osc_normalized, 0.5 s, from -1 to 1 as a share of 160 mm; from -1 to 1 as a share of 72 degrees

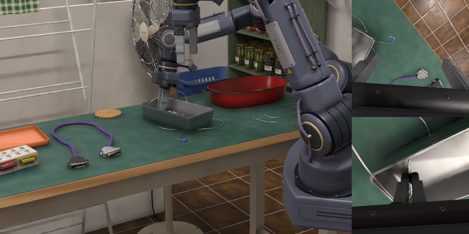R 620 -294 33, 13 23 -97, -66 74 9, 5. L 446 -13 276, 0 0 -100, 0 100 0, 110. Camera 20 1460 596, 29 -91 -31, -96 -29 -3

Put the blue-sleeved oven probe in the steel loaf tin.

[0.000, 0.004, -0.018, 0.000, 0.000, 0.000, 1.00, 0.000, 0.000, 0.000, 0.000, 0.000, 0.000, -1.00]
